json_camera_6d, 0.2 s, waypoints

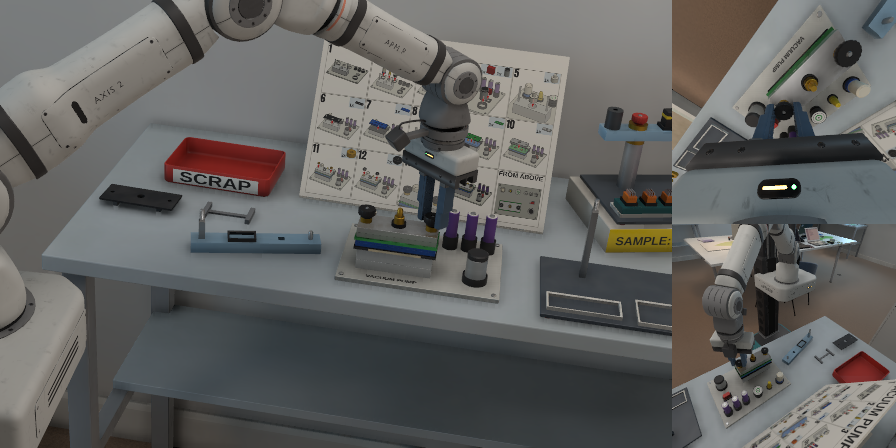R 146 -12 1686, -7 88 47, -65 -40 65, 26. Base. Camera 863, 7 -88 -46
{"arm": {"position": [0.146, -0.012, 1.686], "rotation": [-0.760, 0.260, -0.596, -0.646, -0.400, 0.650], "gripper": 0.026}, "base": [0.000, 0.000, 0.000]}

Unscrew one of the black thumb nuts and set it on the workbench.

{"arm": {"position": [0.146, -0.013, 1.685], "rotation": [-0.326, 0.420, -0.847, -0.943, -0.208, 0.259], "gripper": 0.016}, "base": [0.000, 0.000, 0.000]}
